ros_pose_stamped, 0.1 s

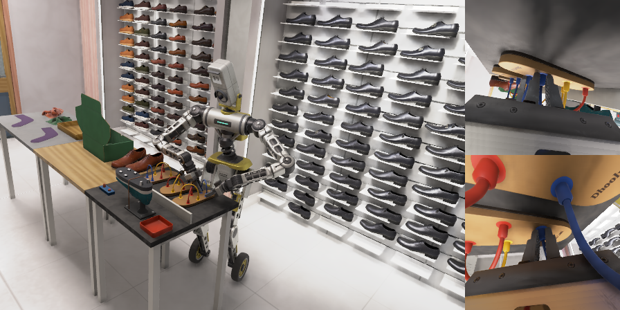R 349 19 36, -4 54 -84, -100 -9 -1, 12. L 368 81 34, 7 -79 -61, 100 10 -1, 12. Base. Camera 1879 913 944, -85 -39 -36, -45 89 10
right_pose: {position: {x: 0.3493, y: 0.0191, z: 0.0357}, orientation: {x: -0.711, y: 0.645, z: 0.204, w: 0.191}}
right_gripper: {position: 0.0117}
left_pose: {position: {x: 0.3681, y: 0.0815, z: 0.0343}, orientation: {x: 0.603, y: 0.666, z: -0.298, w: 0.323}}
left_gripper: {position: 0.0115}
base: {forward: 0.0000, left: 0.0000, turn_left: 0.000}

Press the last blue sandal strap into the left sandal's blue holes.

right_pose: {position: {x: 0.3493, y: 0.0193, z: 0.0357}, orientation: {x: -0.712, y: 0.647, z: 0.200, w: 0.184}}
right_gripper: {position: 0.0247}
left_pose: {position: {x: 0.3678, y: 0.0805, z: 0.0346}, orientation: {x: 0.605, y: 0.671, z: -0.293, w: 0.312}}
left_gripper: {position: 0.0233}
base: {forward: 0.0001, left: 0.0000, turn_left: 0.000}
